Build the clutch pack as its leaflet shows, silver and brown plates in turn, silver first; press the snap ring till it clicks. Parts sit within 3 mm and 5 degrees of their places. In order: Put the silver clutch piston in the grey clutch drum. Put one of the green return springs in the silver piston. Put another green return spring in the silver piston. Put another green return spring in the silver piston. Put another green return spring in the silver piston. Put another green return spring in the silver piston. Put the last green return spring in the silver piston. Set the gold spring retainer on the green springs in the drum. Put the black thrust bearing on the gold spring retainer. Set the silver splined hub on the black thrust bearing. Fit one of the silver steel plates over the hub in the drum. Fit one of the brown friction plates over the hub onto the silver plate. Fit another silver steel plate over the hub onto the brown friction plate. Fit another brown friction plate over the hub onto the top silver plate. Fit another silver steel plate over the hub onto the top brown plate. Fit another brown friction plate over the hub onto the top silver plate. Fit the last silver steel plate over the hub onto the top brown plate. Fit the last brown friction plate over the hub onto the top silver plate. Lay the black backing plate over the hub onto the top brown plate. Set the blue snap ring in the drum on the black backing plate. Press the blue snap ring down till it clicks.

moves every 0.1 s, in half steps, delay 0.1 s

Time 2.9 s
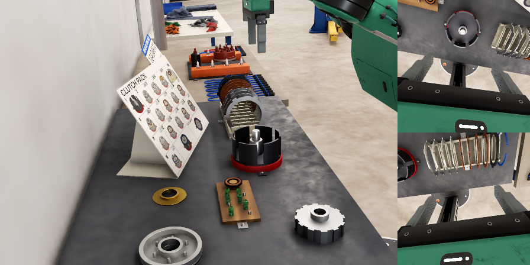C523 R543556622500600500493500600110e594517697 L539561542500600499493501600110e571519453

hold
hold
hold
hold
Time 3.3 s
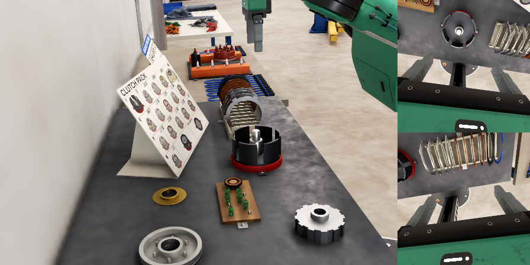C523 R544556623500600501495499600110e597517699 L538561544500600500495500600110e567519456

hold
hold
R503498497
hold
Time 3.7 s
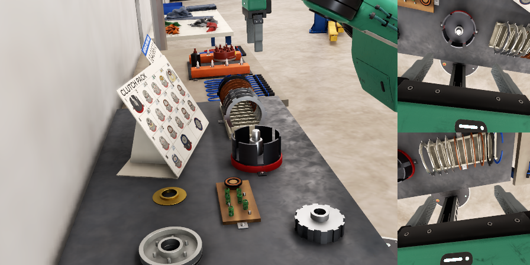C523 R544557624500600500495500600110e597517699 L538561545500600500495500600110e567519456

hold
hold
R498514493 L492510482500498500500
R493532489 L483522461500496500460
